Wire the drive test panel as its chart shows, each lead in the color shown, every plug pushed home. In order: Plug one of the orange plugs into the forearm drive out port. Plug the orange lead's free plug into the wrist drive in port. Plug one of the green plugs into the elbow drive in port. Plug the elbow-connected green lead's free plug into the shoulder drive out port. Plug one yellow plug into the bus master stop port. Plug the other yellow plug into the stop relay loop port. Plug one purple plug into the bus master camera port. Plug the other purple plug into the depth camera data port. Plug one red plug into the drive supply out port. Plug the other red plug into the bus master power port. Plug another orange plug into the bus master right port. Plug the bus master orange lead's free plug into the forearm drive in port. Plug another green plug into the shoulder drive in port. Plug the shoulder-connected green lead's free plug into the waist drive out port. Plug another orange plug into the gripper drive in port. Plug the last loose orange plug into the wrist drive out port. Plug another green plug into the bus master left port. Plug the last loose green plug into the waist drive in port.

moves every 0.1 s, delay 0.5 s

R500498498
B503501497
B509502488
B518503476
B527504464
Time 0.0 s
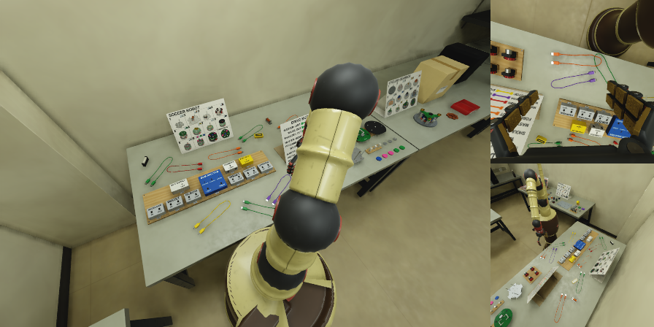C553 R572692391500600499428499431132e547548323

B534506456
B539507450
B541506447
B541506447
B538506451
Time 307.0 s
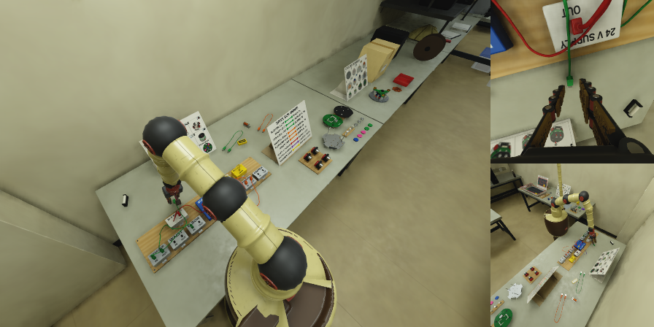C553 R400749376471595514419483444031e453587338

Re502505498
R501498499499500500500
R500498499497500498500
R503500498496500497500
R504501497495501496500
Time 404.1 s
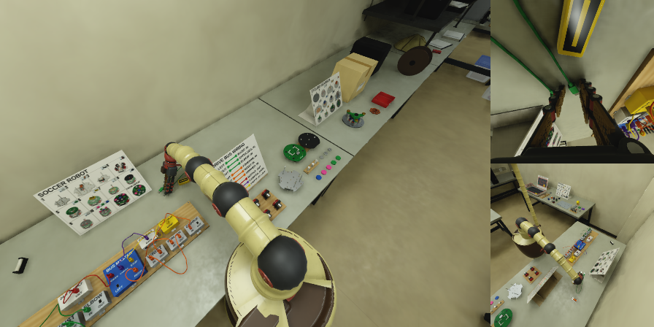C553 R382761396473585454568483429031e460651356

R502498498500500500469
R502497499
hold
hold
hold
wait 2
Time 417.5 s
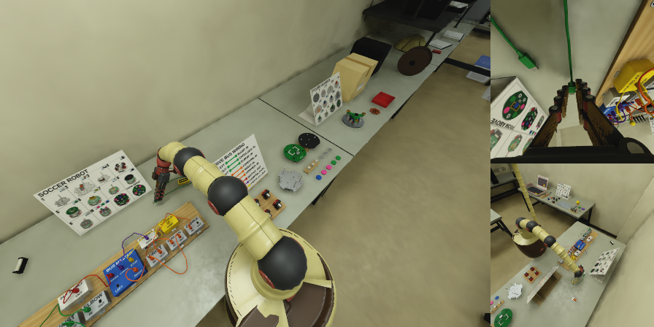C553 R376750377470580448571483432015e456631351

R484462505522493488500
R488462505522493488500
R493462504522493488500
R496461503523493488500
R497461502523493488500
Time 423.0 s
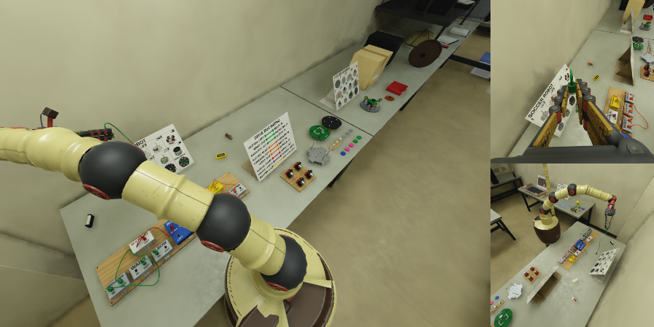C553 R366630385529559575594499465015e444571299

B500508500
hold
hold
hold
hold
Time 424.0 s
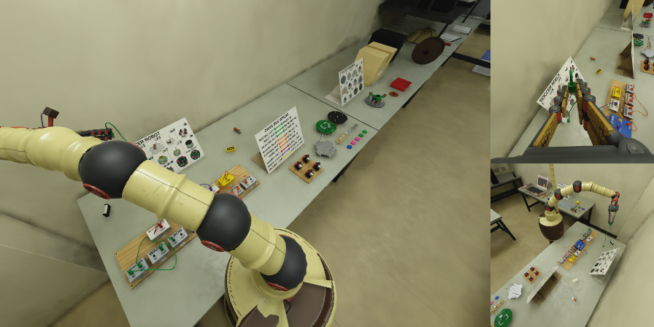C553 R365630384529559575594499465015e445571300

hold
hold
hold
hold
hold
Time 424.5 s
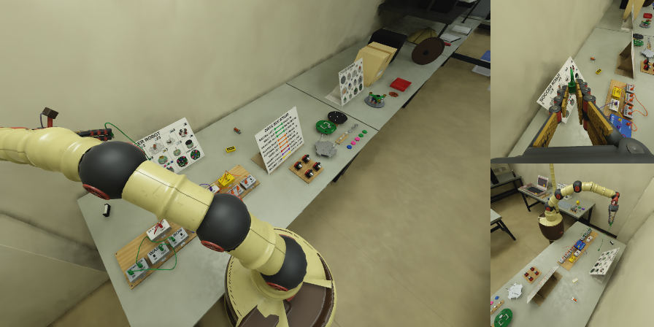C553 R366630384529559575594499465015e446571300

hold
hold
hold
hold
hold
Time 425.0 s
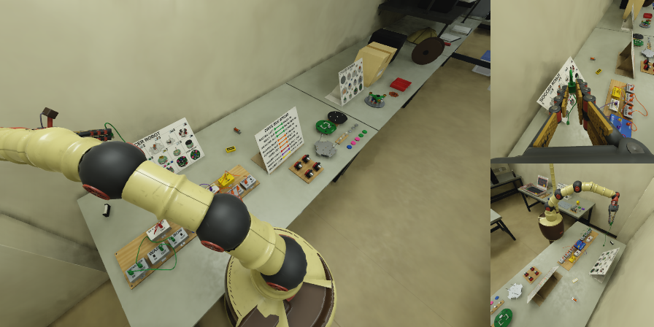C553 R366630384529559575594499465015e446571300

hold
hold
hold
hold
hold
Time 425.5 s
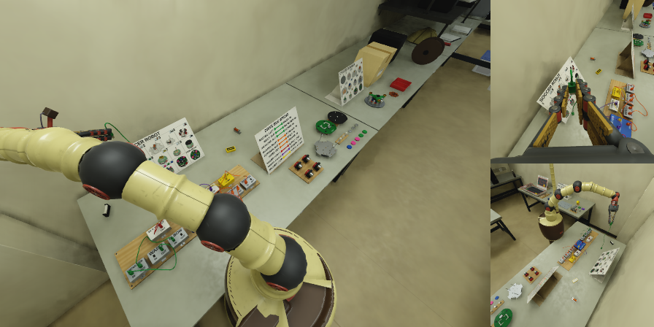C553 R366630384529559575594499465015e446571300

hold
hold
hold
hold
hold
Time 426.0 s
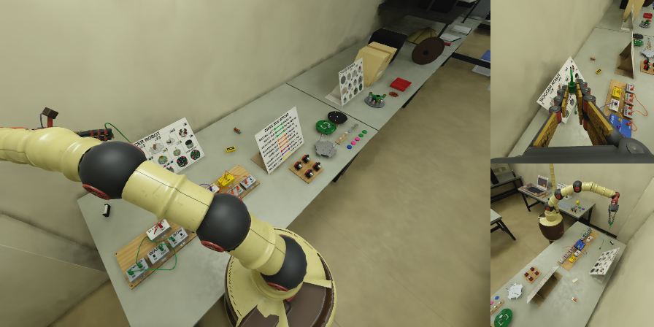C553 R366630384529559575594499465015e446571300

hold
hold
hold
hold
hold
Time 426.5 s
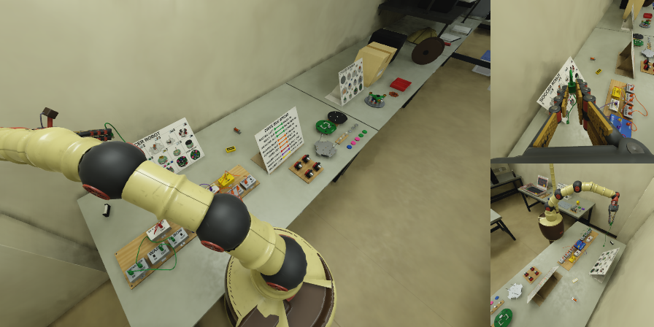C553 R366630384529559575594499465015e446571300

hold
hold
hold
hold
hold
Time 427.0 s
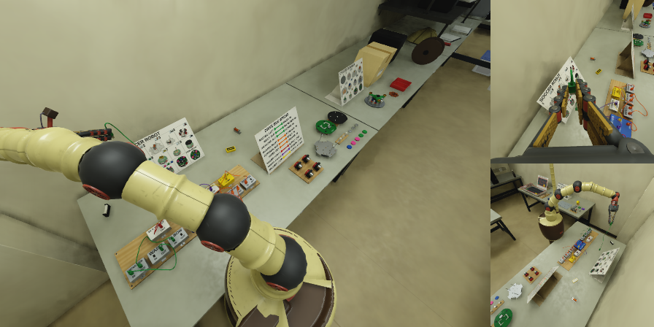C553 R366630384529559575594499465015e446571300

hold
hold
hold
hold
hold
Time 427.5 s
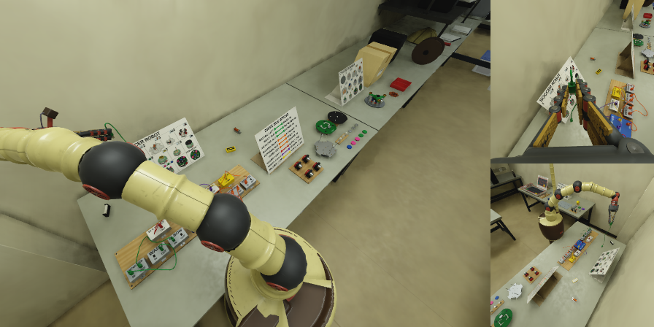C553 R366630384529559575594499465015e446571300

hold
hold
hold
hold
hold
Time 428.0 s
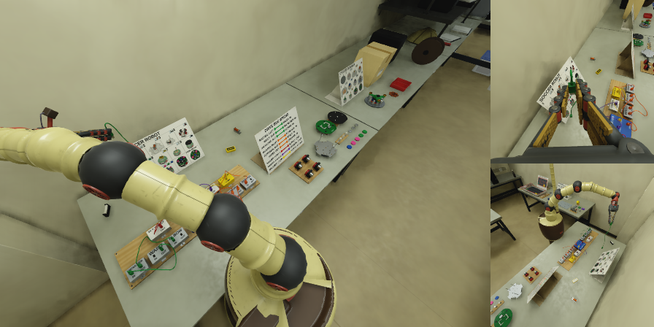C553 R366630384529559575594499465015e446571300

hold
hold
hold
hold
hold
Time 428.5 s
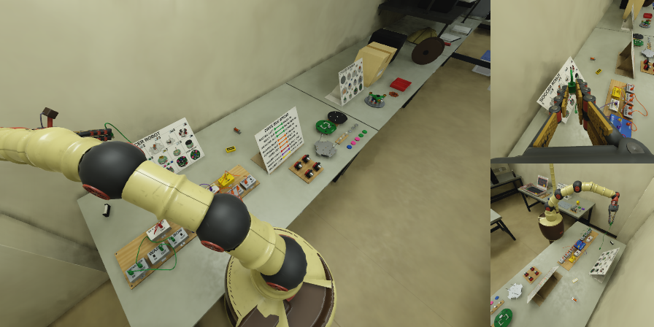C553 R366630384529559575594499465015e446571300

hold
hold
hold
hold
hold
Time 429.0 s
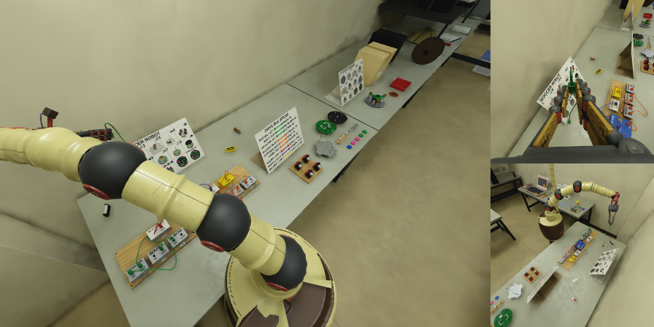C553 R366630384529559575594499465015e446571300

hold
hold
hold
hold
hold
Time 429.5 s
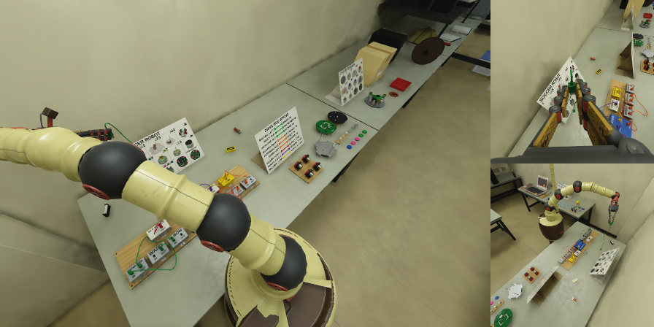C553 R366630384529559575594499465015e446571300

hold
hold
hold
hold
hold
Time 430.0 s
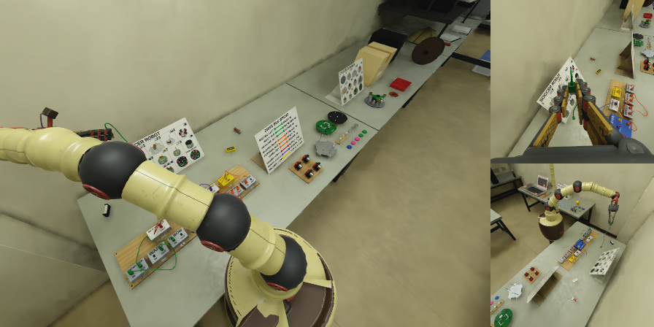C553 R366630384529559575594499465015e446571300

hold
hold
hold
hold
hold
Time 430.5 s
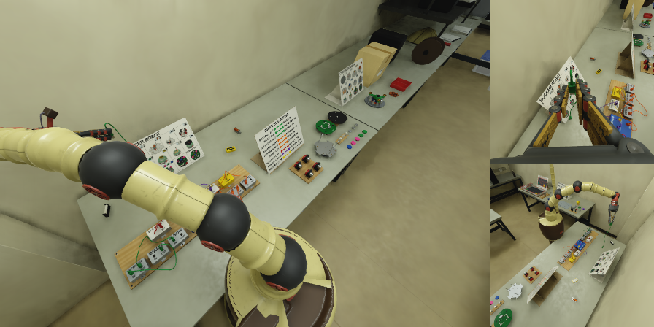C553 R366630384529559575594499465015e446571300

hold
hold
hold
hold
hold
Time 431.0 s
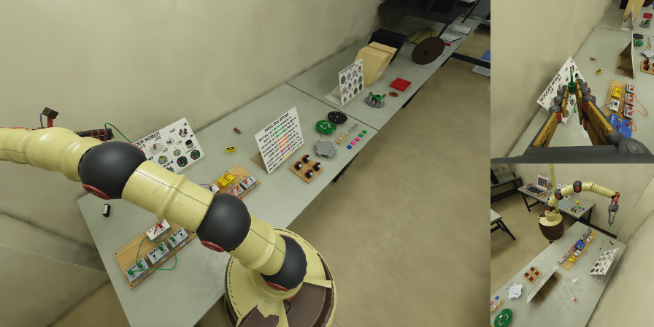C553 R366630384529559575594499465015e446571300

hold
hold
hold
hold
hold
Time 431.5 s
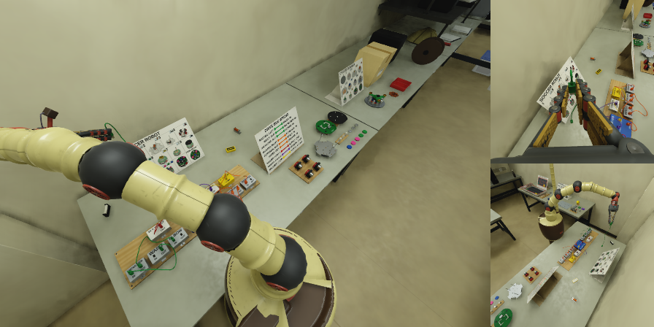C553 R366630384529559575594499465015e446571300

hold
hold
hold
hold
hold
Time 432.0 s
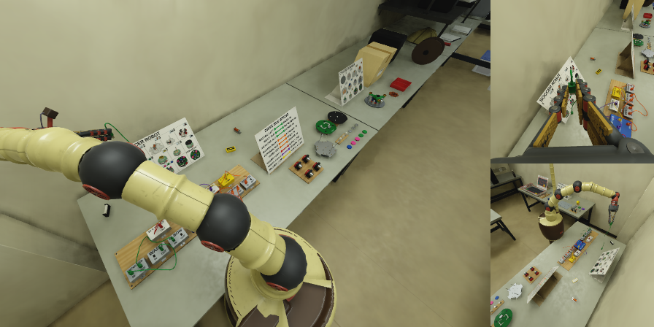C553 R366630384529559575594499465015e446571300

hold
hold
hold
hold
hold
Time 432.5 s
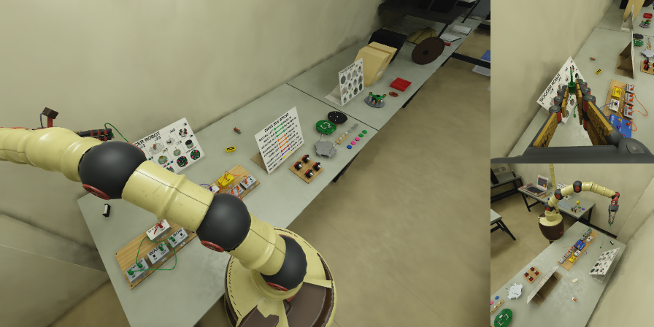C553 R366630384529559575594499465015e446571300

hold
hold
hold
hold
hold
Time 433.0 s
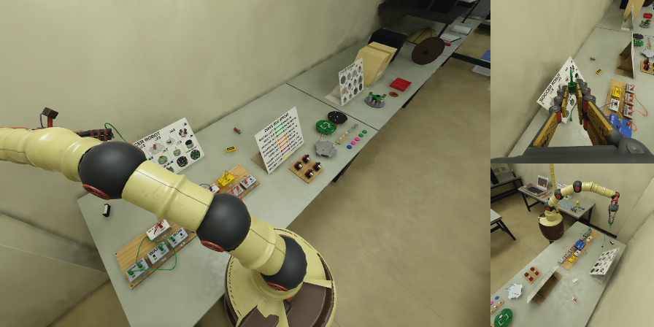C553 R366630384529559575594499465015e446571300

hold
R500498496
R498498492
R495498488
R493498485
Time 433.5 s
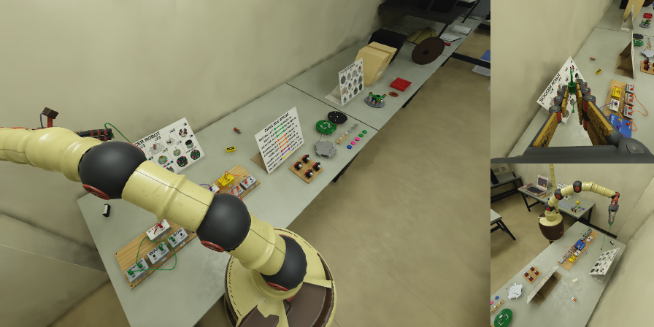C553 R366630384529559575594499465015e446571300

R491498483
R491498483
R492498483
R493500484501500500500
R492508484
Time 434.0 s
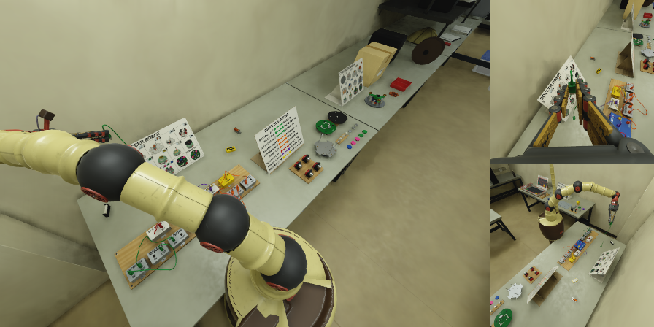C553 R363630380529559575594499465015e444573298

R492519483
R491529483
R492536484
R494540487
R498540490
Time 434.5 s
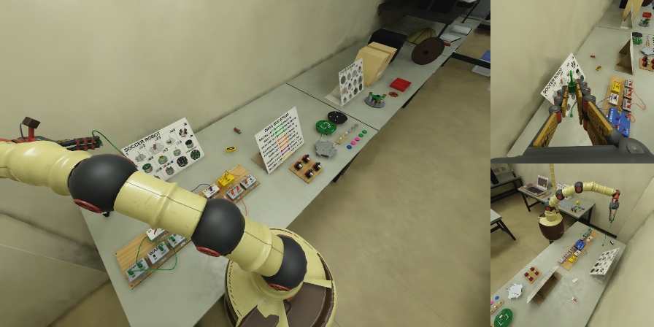C553 R358630372529559575594499465015e440577295

R507538492
R518537491
R533535485500501501500
R545534480499503501500
R551533477499505500500
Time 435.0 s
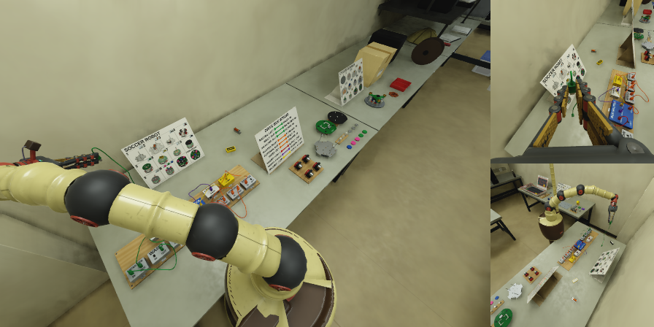C553 R353650364530558576593499464015e435586292

R552533479499507499500
R551535481499508499500
R550537484499509500500
R550538485499510500500
R550539486499511500500
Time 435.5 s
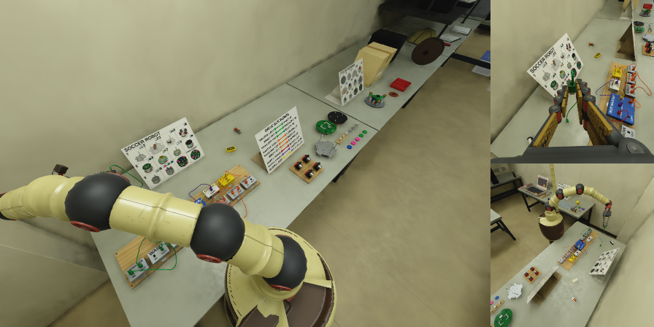C553 R370670356531558575592500462015e440579288

R549539487499511499500
R548540487499511500500
R548541488500511500500
R547542488500511500500
R544545489499511500500
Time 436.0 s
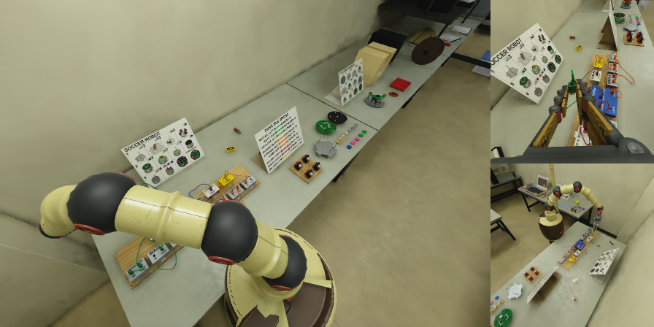C553 R395690347542558569586500448015e444578287

R541547489499510500500
R534547491500509500500
R526545493500508500500
R517539495499507501500
R512532497499506501500
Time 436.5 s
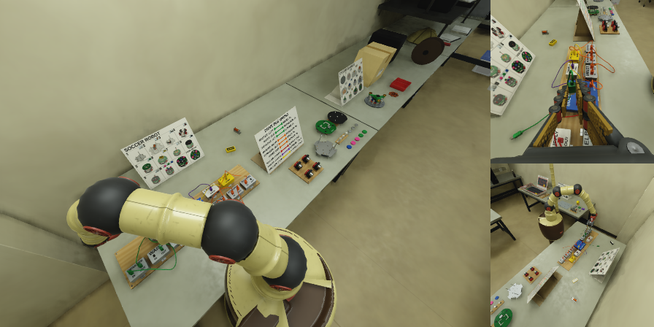C553 R419713341555558560574499433015e441587289

R507521498
R505514499
R502506499
hold
R501498500
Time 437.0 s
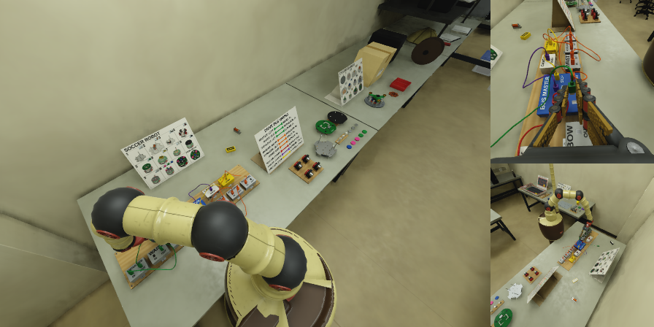C553 R431734338563558552564499423015e436603292

hold
hold
hold
R500498500
hold
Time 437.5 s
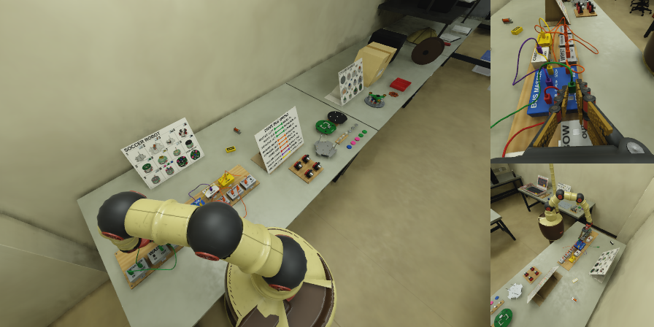C553 R432740337563559551563499422015e436606293

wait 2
R501500500
R500502500
R499503500500501500500
R498503499
R498503499
R498503499
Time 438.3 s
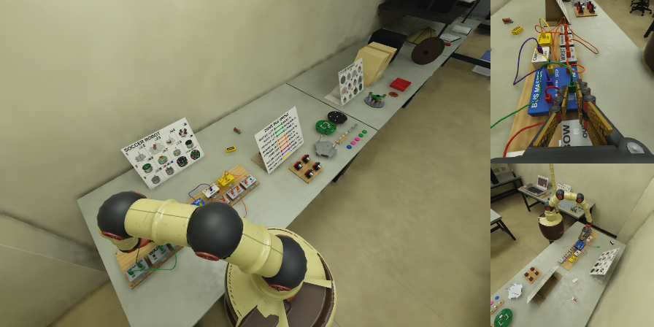C553 R432740337563559551563499422015e435606293

R500503500
R502502501
R503502501
R503502501
R503502501
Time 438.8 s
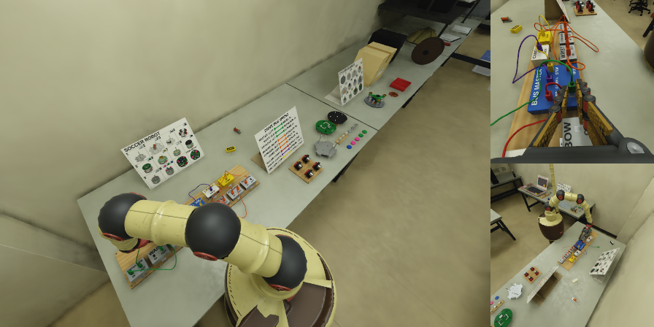C553 R430743337564558550562499422015e434609293

R502501501
R502501500
R501502500
R501504500
R501504500
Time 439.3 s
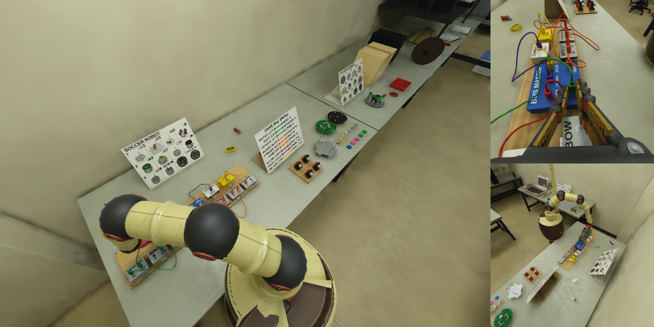C553 R430744337564558550562499422015e434610293

R501505500499500501500
R501505500498500502500
R502506500
R503507500498500503500
R503508501
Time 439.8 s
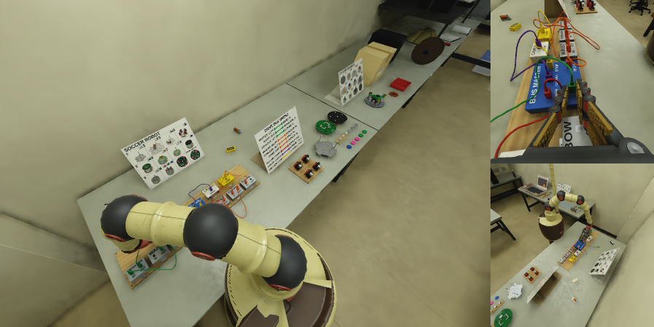C553 R430746338564558550562499422015e433612293

R502507501
hold
hold
R503503500
R503500500500500502510
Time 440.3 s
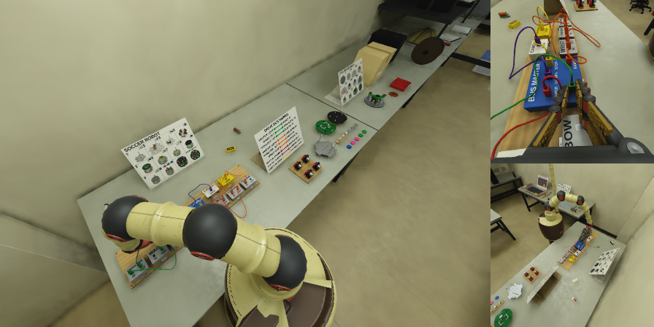C553 R430748338563560549562499422015e433613294

R503499500500500501508
hold
hold
hold
hold
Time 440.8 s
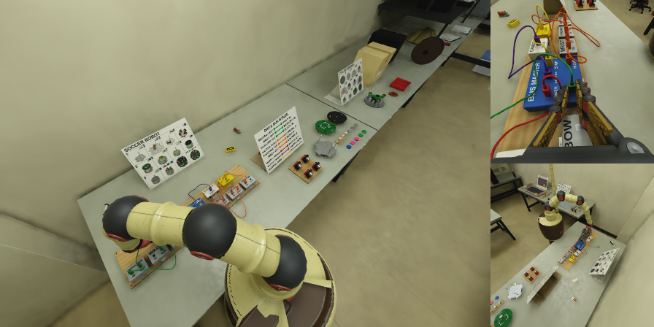C553 R429748338563560549562499422015e433613294

hold
R503497501
R505495502
hold
R502497501
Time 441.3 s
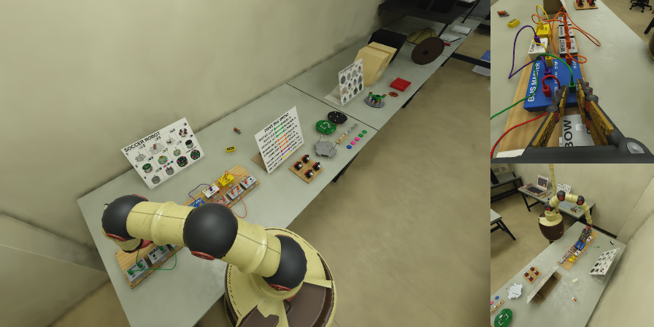C553 R430748338563560549562499422022e434612294

hold
R501498500500500500477
hold
hold
hold
